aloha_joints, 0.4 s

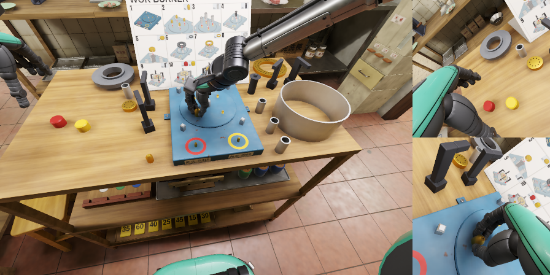R joints 138 23 -146 105 90 -19 49, 542 -65 53, -3 0 -100, 85 53 -2, 10, tips 14 34 124, 24 59 126, 6 60 125, -10 43 56, -22 42 51. L joints 102 72 -80 111 72 -73 41, 542 298 179, 0 0 -100, -100 -1 0, 96, tips 15 12 123, 21 -106 124, 4 -106 125, -13 -107 122, -28 -104 102. Torso joints 219. Base. Head -10 42. Camera 147 -14 422, 61 -13 -78, -17 -99 3
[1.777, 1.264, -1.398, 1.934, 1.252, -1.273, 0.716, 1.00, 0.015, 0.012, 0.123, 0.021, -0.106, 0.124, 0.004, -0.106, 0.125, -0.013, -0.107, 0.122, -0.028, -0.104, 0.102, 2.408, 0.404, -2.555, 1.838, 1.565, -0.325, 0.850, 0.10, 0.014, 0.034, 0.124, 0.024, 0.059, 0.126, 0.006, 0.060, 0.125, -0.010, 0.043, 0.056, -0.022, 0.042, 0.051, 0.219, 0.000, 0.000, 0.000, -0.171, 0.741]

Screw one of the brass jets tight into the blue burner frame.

[1.781, 1.264, -1.395, 1.933, 1.255, -1.277, 0.715, 1.00, 0.015, 0.012, 0.123, 0.021, -0.106, 0.124, 0.004, -0.106, 0.125, -0.013, -0.107, 0.122, -0.028, -0.104, 0.102, 2.305, 0.414, -2.353, 1.872, 1.229, -0.817, 1.596, 0.00, 0.016, 0.043, 0.122, 0.023, 0.054, 0.124, 0.006, 0.057, 0.124, -0.010, 0.043, 0.055, -0.021, 0.042, 0.051, 0.217, 0.000, 0.000, 0.000, -0.171, 0.741]
